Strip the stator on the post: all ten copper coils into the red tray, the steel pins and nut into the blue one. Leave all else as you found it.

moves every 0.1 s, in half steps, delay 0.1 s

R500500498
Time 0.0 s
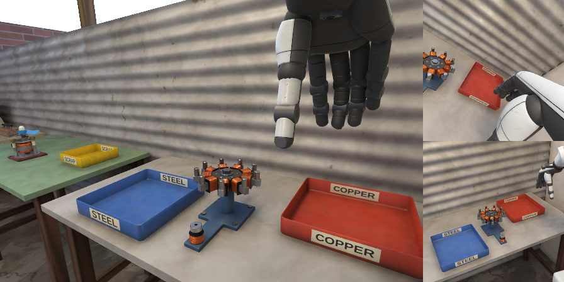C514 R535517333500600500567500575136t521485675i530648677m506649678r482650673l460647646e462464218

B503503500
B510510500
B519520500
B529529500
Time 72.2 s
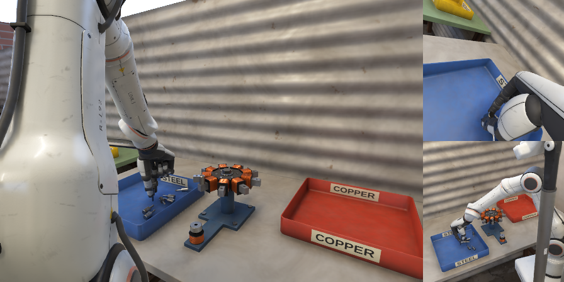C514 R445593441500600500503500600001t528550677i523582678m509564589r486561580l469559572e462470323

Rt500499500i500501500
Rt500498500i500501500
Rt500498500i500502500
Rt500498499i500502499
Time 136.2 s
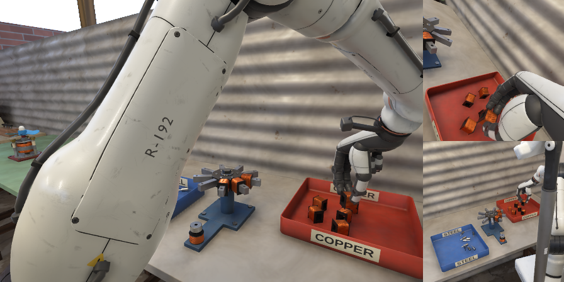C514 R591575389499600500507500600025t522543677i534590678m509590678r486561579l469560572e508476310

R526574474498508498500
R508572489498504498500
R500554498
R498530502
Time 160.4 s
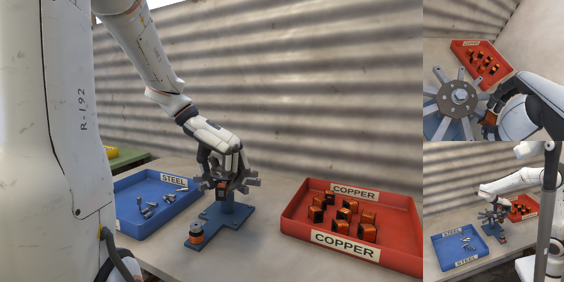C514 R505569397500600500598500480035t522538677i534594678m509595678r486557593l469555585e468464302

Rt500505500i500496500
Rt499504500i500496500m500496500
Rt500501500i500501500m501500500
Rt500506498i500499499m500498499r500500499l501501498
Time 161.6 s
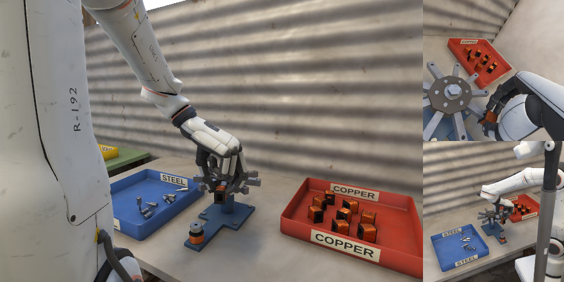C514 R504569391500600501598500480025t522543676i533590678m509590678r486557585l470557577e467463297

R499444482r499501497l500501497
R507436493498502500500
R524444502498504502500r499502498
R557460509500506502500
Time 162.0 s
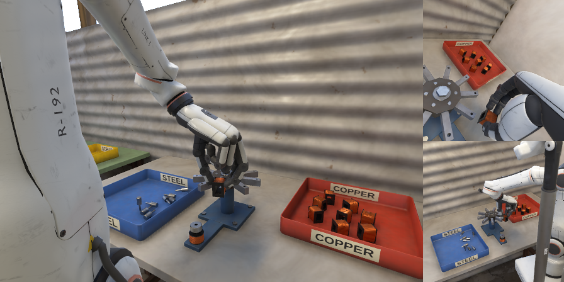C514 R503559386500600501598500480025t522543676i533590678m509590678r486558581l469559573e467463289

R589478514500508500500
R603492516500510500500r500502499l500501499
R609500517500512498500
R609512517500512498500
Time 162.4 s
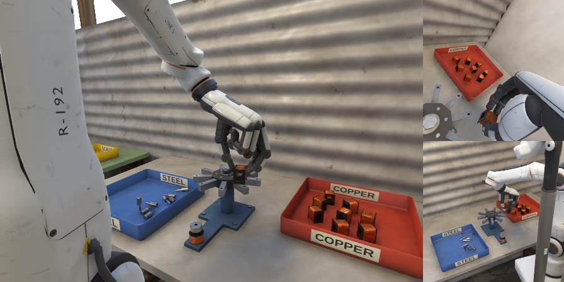C514 R519553389499600500597501474025t522543676i533590678m509590678r486560580l469559573e468463294

R605524516500514498500
R601538515501516496500
R595550515501514496500
R591560514501514496500
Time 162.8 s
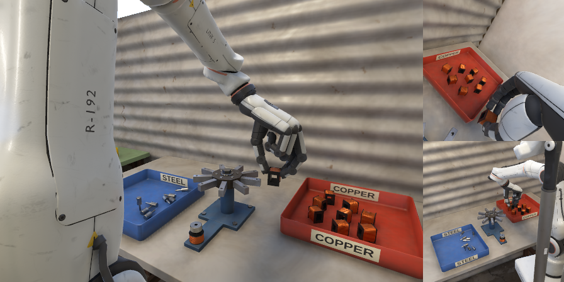C514 R542558393498600500593501464025t522543676i533590678m509590678r486561580l469560572e475465307

R585566513503512496500
R575578512503510496500
R561586509503510496500
R538592506
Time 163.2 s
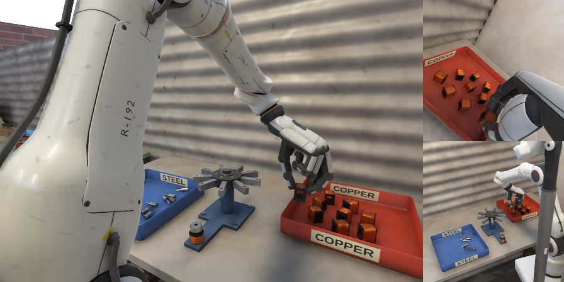C514 R561573397499600500590501456025t522543676i533590678m509590678r486561580l469560572e484471321

R520588503
R506570499502502498500
R500542498
R496518497
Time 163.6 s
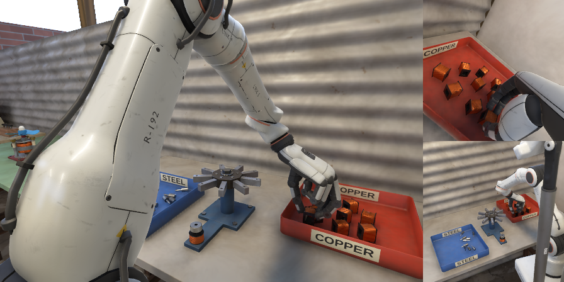C514 R566592398499600500588501453025t522543676i533590678m509590678r486561580l469560572e491476330

hold
hold
R500500498
hold
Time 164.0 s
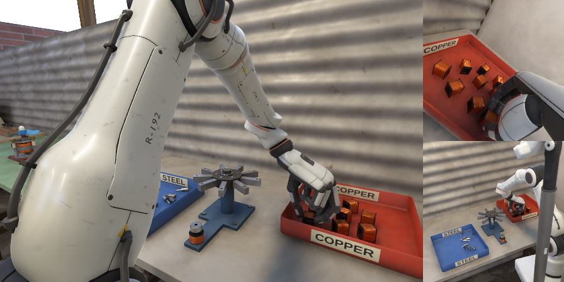C514 R566594398500600501588501453025t522543676i533590677m509590678r486561580l469560572e491477330

Rt501511497i500496499
Rt500505499i500498500m500498499
Rt500499500i500501500m500501500
Rt500499500
Rt500499500i500502500m500502500
Rt500498500i500502500m500502500
Rt500497500i500503500m500503500
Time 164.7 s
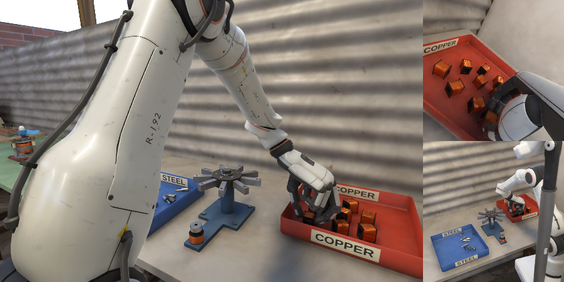C514 R566594398500600501588501453029t522541677i533592678m509592678r486561580l469560572e491477330

Rt500497500i500501500r500499501l500499501
Ri500501500m500502500r500496504l501498505
Ri500501500r500497509l501497507
Rr500500506l502496506
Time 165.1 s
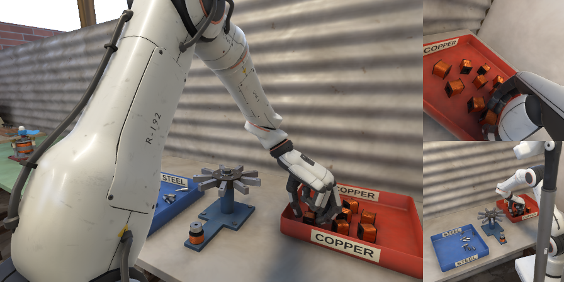C514 R566594398500600501588501453035t521538677i533594678m509595678r486557585l469557577e491477330

R498482498r500500504l501497505
R498462498r500500503l501499504
R500430498r500500503
R500408498r500500503l500500502
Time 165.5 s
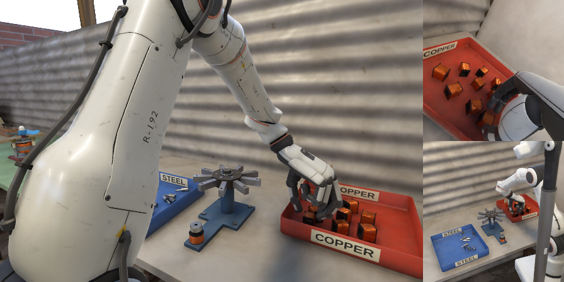C514 R566587398500600501588501453035t521538677i533595678m509595678r486558590l470555583e489475327

R496392497r500500503l500501502
R490394497
R469414491498502500500r500499502
R440434485
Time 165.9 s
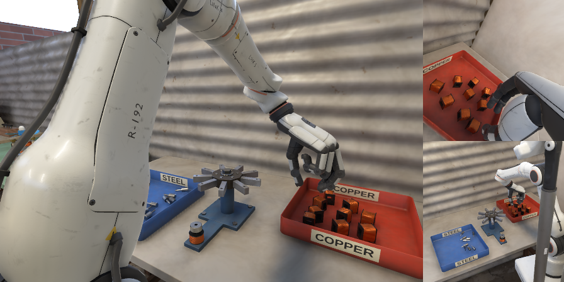C514 R563565397500600501588500452035t521538677i533595678m509595678r486558593l470556585e484470320

R414460479
R398480476500502502500
R391496475
R392500475498502502500
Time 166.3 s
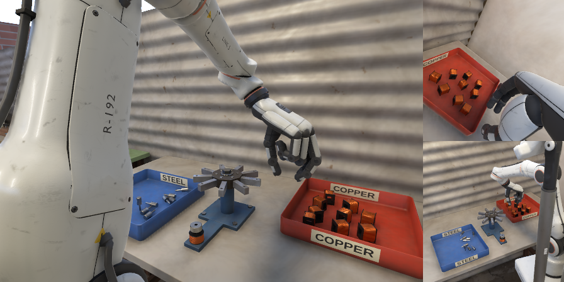C514 R546559393501600501587500451035t521538677i533595678m509595678r486557594l470556585e478467313

R392500475498504502500
R391500475
R393502473
R393502473499502504500
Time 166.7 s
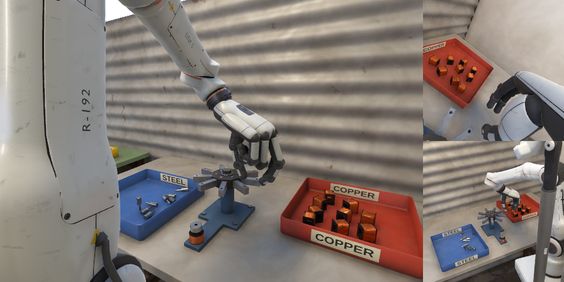C514 R522559388501600501586499450035t521538677i533595678m509595678r486557594l470556585e471464304

R392502475
R391500475499502504500
R394504476
R404510479497502504500
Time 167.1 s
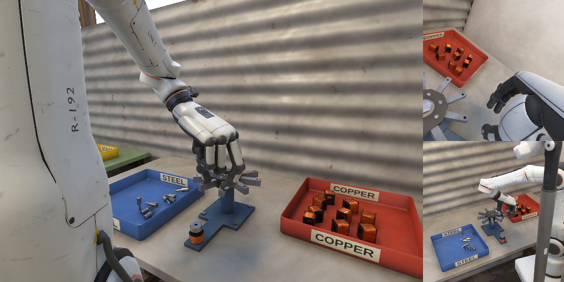C514 R499559383501600501586500449035t521538677i533595678m509595678r486557594l470556585e467463297

R431530487
R460556498
R489580508
R504596513
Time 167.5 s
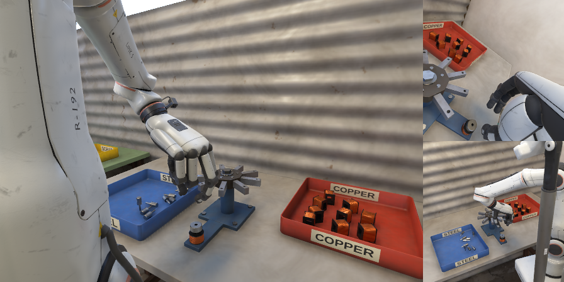C514 R486568381501600500585500448035t521538677i533595678m509595678r486557594l470556585e466463298

R508586511
R507568505
R506548503502500500500
R504536501
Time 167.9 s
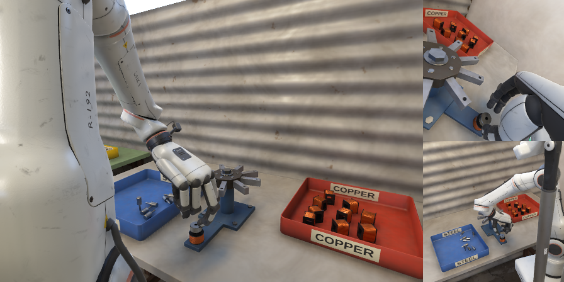C514 R487586384500600500585500448035t521538677i533595678m509595678r486557594l470556585e465465310

R502522500
R502508498
hold
hold
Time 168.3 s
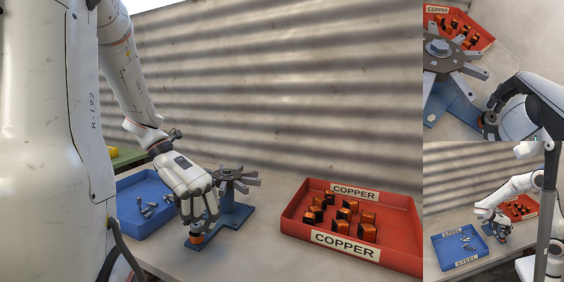C514 R487589384500600500585500448035t521538677i533595678m509595678r486557594l470556585e465466312

R511498492
R517500482
R510502461
R491504450
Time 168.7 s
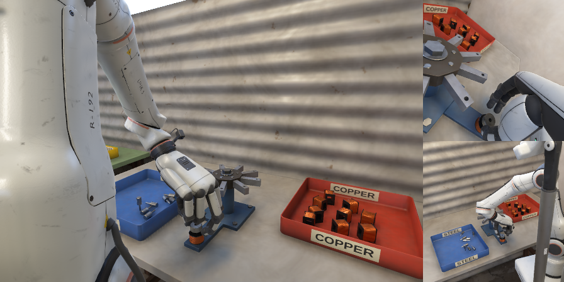C514 R489589382499600500585501448040t522534677i533595678m509595678r486557594l470556585e465465310

R460500470t499507499
R442494507t500506499
R474494538t500501500
R520500554
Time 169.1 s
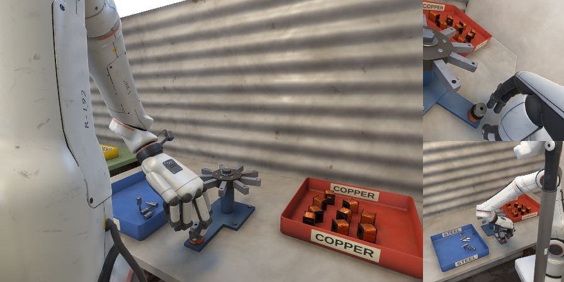C514 R481589379500600501585500448035t521539676i533595678m509595678r486557594l470556585e464465307

R541504561t500499500
R537504550i500494499
R544498517i500498500
R547494481m500495499
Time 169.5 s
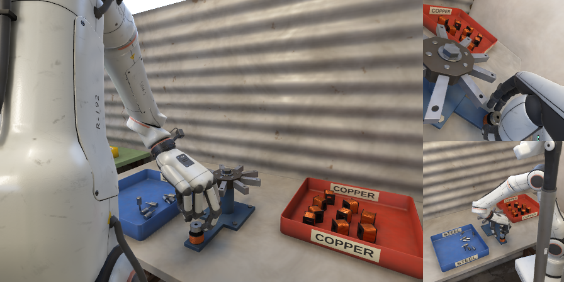C514 R489590389500600499585500448037t521538677i534595678m509597678r486557594l470556585e465467316

R516494460m500499500
R478498458i500501500
R467504448
R473506441
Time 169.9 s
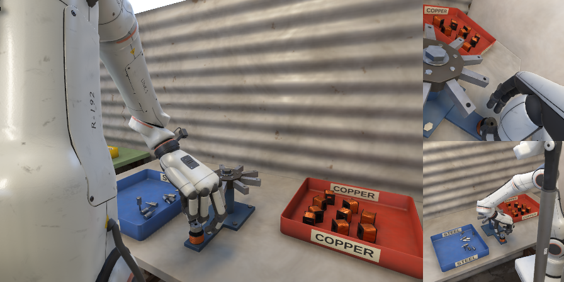C514 R489589381500600501585501448042t523532677i534595678m509595678r486557594l470556585e465465309

R460500468t497507499
R444494510t499505499
R474496540t500501500
R520500554
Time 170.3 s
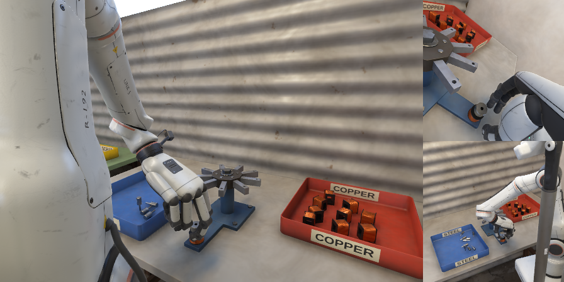C514 R481589379500600501585500448036t520538676i534596678m509595678r486557594l470556585e464465307

R542504559i500496499
R539506550i500493499
R544498517
R545492481i500500501
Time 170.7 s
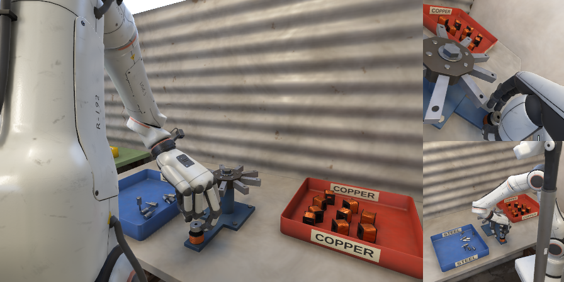C514 R489590389500600499585500448036t521538677i534595678m509597679r486557594l470556585e465467316

R516494460i500501500
R478500458
R469504449t498500500
R475506441t496503499
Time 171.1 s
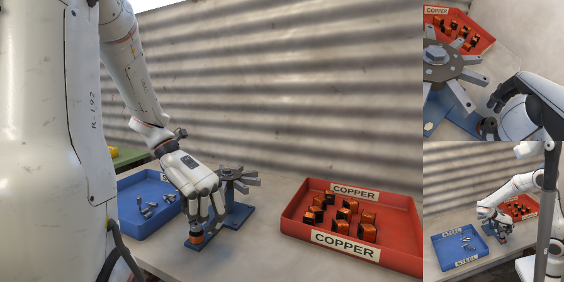C514 R490589382499600501585501448040t524533677i534595678m509595678r486557594l470556585e466465311

R460500468t497507499
R444494508t499506499
R474494540t500501500
R520500554
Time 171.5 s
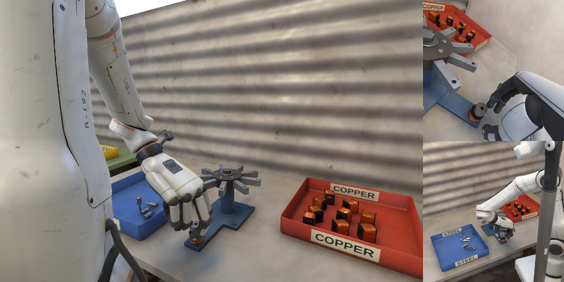C514 R481589379500600501585500448035t520539676i534596678m509595678r486557594l470556585e464465307

R540504559t501499500
R537506550i500493499
R544498517
R547494481i500499500m500495498
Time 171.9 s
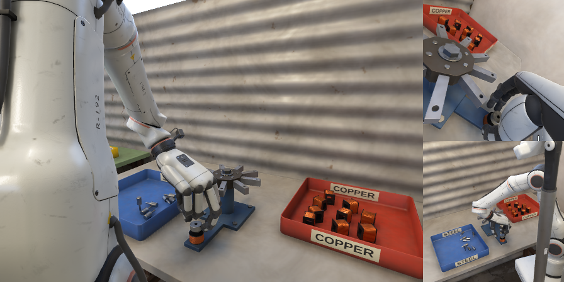C514 R489590389500600499585500448037t521538676i534595678m509597679r486557594l470556585e465467316

R516494460i500501500m500499499
R478498458
R467502448m500501501
R475506441t496504499
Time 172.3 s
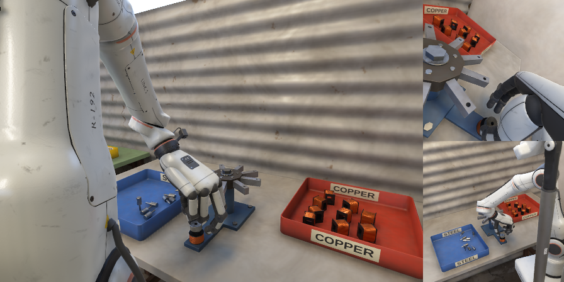C514 R490589382499600501585501448040t524533677i534595678m509595677r486557594l470556585e466465311

R460500468t496507499
R444494508t499506499
R474496540t500501500
R520502554t501499500
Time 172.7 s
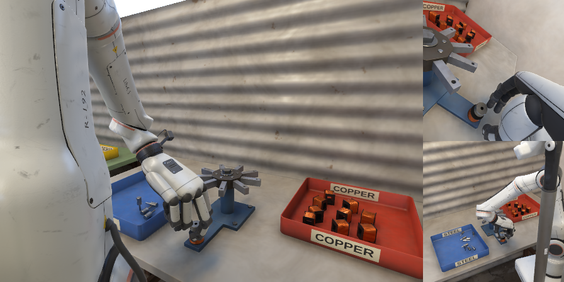C514 R481589380501600500585499447037t520539676i534598678m509596678r486557594l470556585e464465309

R540504559
R537504550i499494499
R544498517
R547494481m500495498
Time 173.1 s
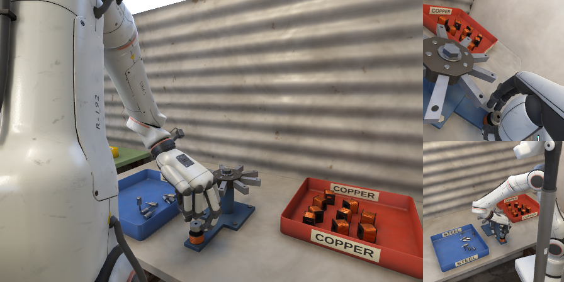C514 R489590389500600499585500448037t521538676i534595678m509598679r486557594l470556585e465467316

R516494460m500498499
R478498458i500501501m500499500
R467504448m500501500
R474506443m500501500
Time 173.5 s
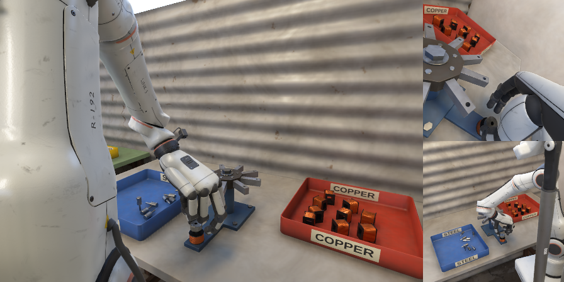C514 R490589382499600501585501448041t524533677i533595678m509595678r486557594l470556585e466465310

R460500468t497508499
R444494510
R474496540t500501500
R521500550
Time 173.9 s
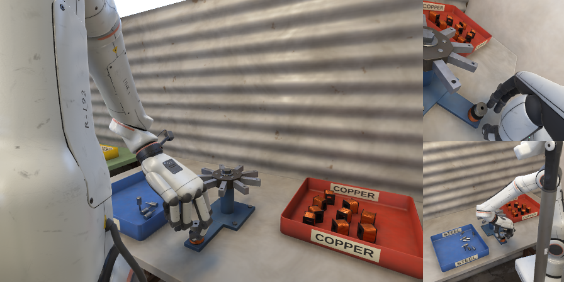C514 R481589379500600501585500448035t521539676i533596679m509596678r486557594l470556585e464465307

R538502532i500496499
R527502506502502502500i500493498
R513498494502510500500t500499500i500497499
R505496495500524500500i501500500
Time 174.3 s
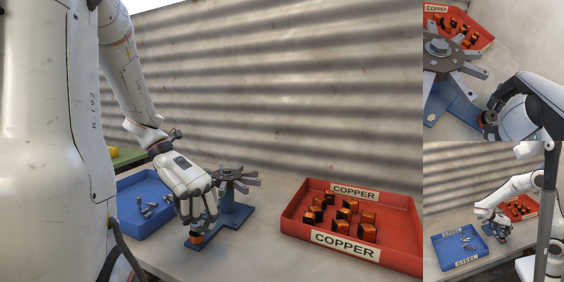C514 R487589384499600500584501446035t521538676i533594678m509596678r486557594l470556585e465466312

R502498498500554500500i500501500
R502500500500582500500
R502500500500594500500i500501500
R502500498500594500500
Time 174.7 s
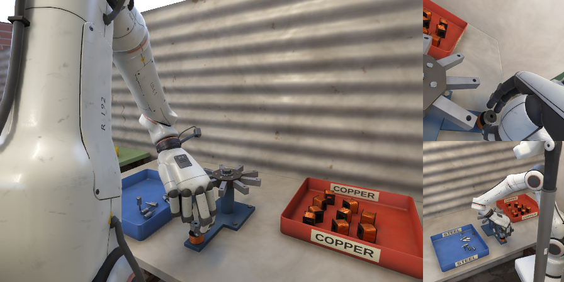C514 R487589384500600501551500414036t521538676i534595678m509596678r486557594l470556585e466468320

R504500499500594502500
R504500499500588502500
R502500498500556502500
hold
